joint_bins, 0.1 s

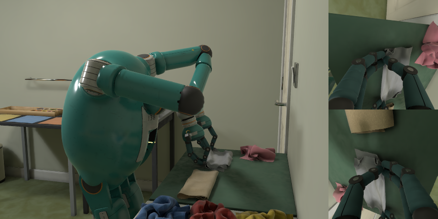R joints 84 23 -88 117 55 -88 -66, 333 27 847, 33 -1 -94, -94 1 -33, 0, tips 0 -8 146, 12 4 147, -12 4 147. L joints 97 68 -121 140 -140 59 110, 333 220 847, 34 0 -94, 94 0 34, 0, tips 0 8 145, 12 -4 147, -12 -3 147. Torso joints 487. Base. Camera 572 -1354 1299, -27 95 -17, 96 27 -1

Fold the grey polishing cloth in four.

128 127 128 129 128 128 129 0 128 128 128 128 128 128 128 128 128 127 128 128 129 127 129 129 0 128 128 128 128 128 128 128 128 128 128 128 128 128
